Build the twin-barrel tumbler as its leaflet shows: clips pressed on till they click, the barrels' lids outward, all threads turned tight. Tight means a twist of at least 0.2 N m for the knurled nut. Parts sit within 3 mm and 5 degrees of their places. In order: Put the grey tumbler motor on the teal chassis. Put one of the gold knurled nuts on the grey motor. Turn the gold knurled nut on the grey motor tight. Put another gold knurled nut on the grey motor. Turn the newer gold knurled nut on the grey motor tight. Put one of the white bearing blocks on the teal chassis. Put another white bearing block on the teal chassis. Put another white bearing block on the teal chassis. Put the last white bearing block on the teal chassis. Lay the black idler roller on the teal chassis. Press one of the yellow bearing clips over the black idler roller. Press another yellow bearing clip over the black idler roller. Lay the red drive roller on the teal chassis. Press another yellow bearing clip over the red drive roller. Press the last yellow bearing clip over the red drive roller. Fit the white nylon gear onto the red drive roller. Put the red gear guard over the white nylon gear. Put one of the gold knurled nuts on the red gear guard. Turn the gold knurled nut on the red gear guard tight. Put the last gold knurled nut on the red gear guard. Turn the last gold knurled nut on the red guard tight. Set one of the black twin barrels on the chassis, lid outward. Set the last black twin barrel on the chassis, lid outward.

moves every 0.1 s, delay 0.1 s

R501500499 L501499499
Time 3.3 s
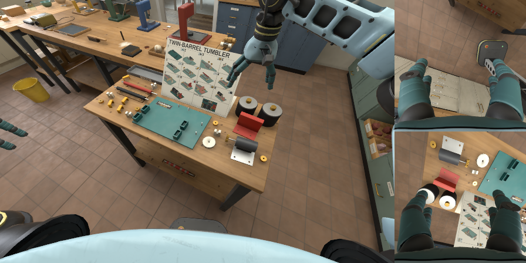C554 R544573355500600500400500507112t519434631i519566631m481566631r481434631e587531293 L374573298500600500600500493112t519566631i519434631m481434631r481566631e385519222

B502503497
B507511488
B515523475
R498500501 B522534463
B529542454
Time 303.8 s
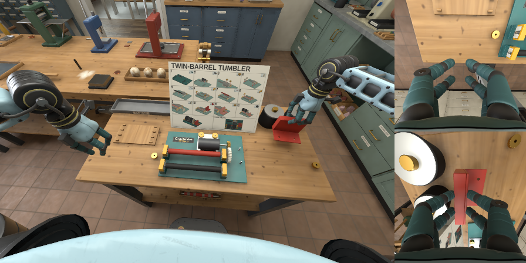C554 R601612349500600500487500401018t519484630i519518630m481517631r481483631e615549274 L421601308500600500600500493018t518517631i519483631m481483631r481518631e374548247

hold
R500498499
hold
hold
R496494496500495500500
R490487494500490500500
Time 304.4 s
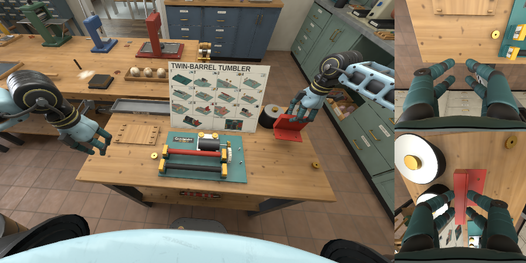C554 R601610349500600500487500401018t519484630i519518630m481517631r481483631e615548274 L421601308500600500600500493018t518517631i519483631m481483631r481518631e374548247

R481479489500480500500
R471474485500473500500e503490494
R462474480500466500500e502488496
R455478477499464500500
R450484474499462500500
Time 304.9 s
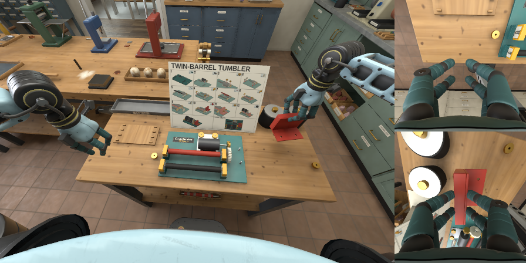C554 R590601344501600501521501402018t519484630i519518630m481517631r481483631e617545271 L421602308500600500600500493018t518517631i519483631m481483631r481518631e374548247

R447489473499462500500
R447493473499461500500
R448495473499461501500
R449496474499461501500t500513495i500477489
R449497474499462501500
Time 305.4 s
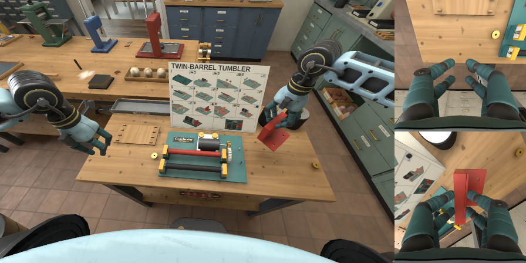C554 R569597333501600501569500428018t519484630i519518630m481517631r481483631e616543272 L421602308500600500600500493018t518517631i519483631m481483631r481518631e374548247

R450498474499462500500
R451500475499462500500e485494517
R453505476499462500500
R457511478499464501500
R469516483499474501500
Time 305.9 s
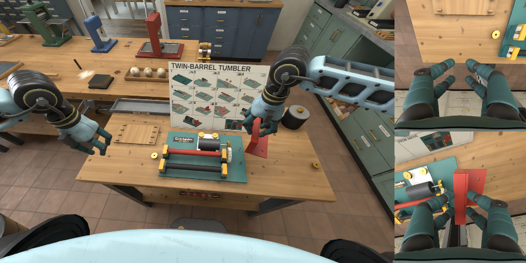C554 R549598323502600500597498475018t519484630i519518630m481517631r481483631e611541278 L421601308500600500600500493018t518517631i519483631m481483631r481518631e374548247

R482518489499484501500
R493513494
hold
hold
hold
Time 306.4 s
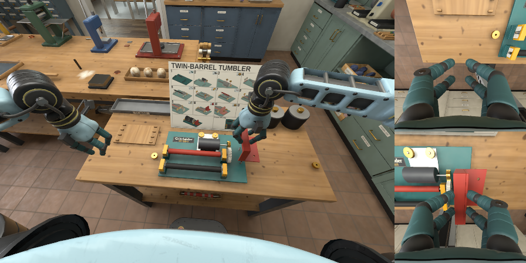C554 R542603320501600500600499495018t519484630i519518630m481517631r481483631e608543282 L421601308500600500600500493018t518517631i519483631m481483631r481518631e374548247

hold
R501500499
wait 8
R497505499
R493511500
R487519501
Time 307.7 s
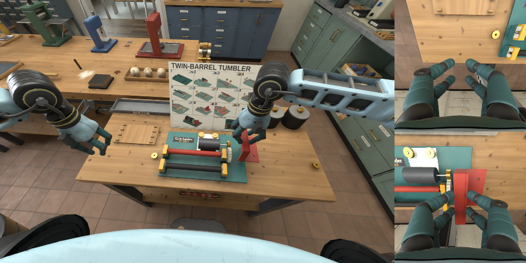C554 R542604320501600499600499494018t519484630i519518630m481517631r481483631e608543282 L421601308500600500600500493018t518517631i519483631m481483631r481518631e374548247

R483524502
R483524502
R486520501
R491514500
R497509499
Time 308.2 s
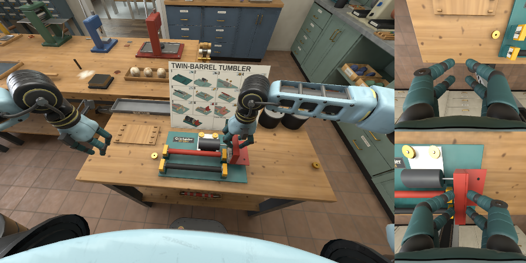C554 R535613321501600499600499494018t519484630i519518630m481517631r481483631e603547287 L421601308500600500600500493018t518517631i519483631m481483631r481518631e374548247

R500506499
R501505499
R501504499
R501503499
R501503499
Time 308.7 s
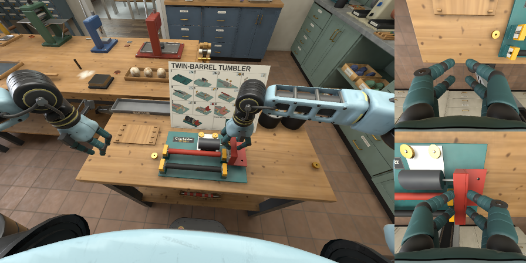C554 R535616321501600499600499494018t519484630i519518630m481517631r481483631e602548288 L421601308500600500600500493018t518517631i519483631m481483631r481518631e374548247

R501504499
R501507498
R501510498
R500513499
R500513499
